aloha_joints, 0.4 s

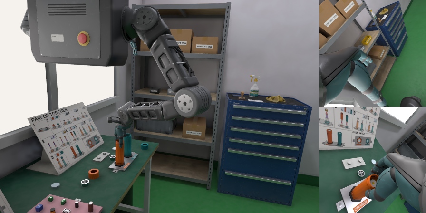R joints -21 40 -55 122 -18 -45 37, 187 -63 127, -1 1 -100, 80 60 0, 34, tips 14 20 124, 24 69 125, 5 71 125, -10 43 55. L joints 62 -5 -6 74 19 -101 -18, 680 98 589, 0 1 -100, -82 58 0, 96, tips 15 12 123, 21 -106 124, 4 -106 125, -13 -107 122. Torso joints 556. Base. Camera -742 -505 563, 94 24 -22, 26 -97 4
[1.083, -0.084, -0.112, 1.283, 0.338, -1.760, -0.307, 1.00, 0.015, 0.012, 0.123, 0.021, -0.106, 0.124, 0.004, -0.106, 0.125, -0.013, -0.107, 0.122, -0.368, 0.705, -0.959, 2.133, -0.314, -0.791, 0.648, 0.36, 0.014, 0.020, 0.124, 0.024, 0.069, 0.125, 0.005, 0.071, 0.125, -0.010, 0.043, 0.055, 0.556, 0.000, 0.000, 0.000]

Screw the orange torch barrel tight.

[1.086, -0.085, -0.112, 1.281, 0.338, -1.759, -0.307, 1.00, 0.015, 0.012, 0.123, 0.021, -0.106, 0.124, 0.004, -0.106, 0.125, -0.013, -0.107, 0.122, -0.671, 0.259, -0.777, 2.031, -0.934, -1.118, 1.273, 0.20, 0.018, 0.052, 0.114, 0.021, 0.052, 0.120, 0.005, 0.055, 0.119, -0.010, 0.043, 0.055, 0.555, 0.000, 0.000, 0.000]
